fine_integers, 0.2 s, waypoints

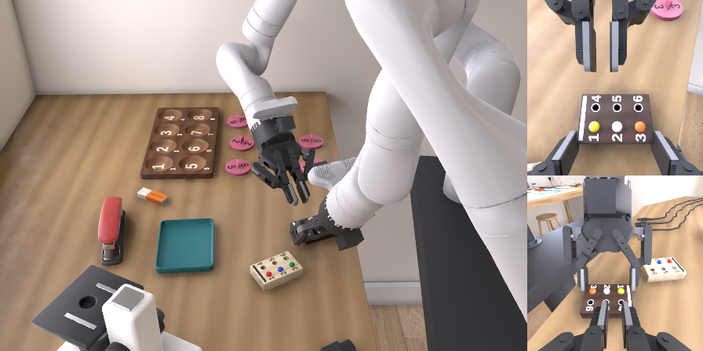R 411 -135 60, -44 77 -47, 87 49 0, 14. L 358 -65 22, 27 -48 -84, -87 -50 0, 74. Camera 352 754 733, 11 -81 -58, -99 -13 -1
41149,-13513,5981,-10695,-18348,-6379,1427,35818,-6465,2195,23883,-13841,7140,7407

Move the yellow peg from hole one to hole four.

39604,-9137,5054,-10709,-18362,-6372,1428,35738,-6351,1699,23883,-13939,7059,6439
